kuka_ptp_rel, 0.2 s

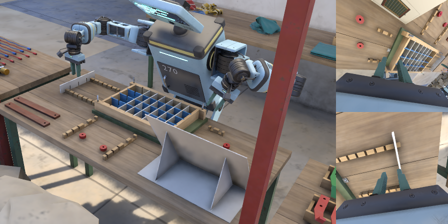R joints 136 98 -104 117 -90 94 20, 353 -513 81, 0 0 -100, -1 -100 0, 29. L joints 122 86 -71 120 122 -93 -129, 369 347 208, 0 -43 -90, 19 -88 43, 30. Torso joints 387. Base. Camera 1591 933 960, -72 -48 -51, -58 81 5

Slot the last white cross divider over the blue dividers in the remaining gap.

R: PTP_REL {A1 -0.65, A2 0.70, A3 -0.40, A4 -2.68, A5 -0.78, A6 -0.97, A7 -3.38}
L: PTP_REL {A1 0.17, A2 0.04, A3 -0.20, A4 -0.01, A5 0.01, A6 0.01, A7 -0.06}
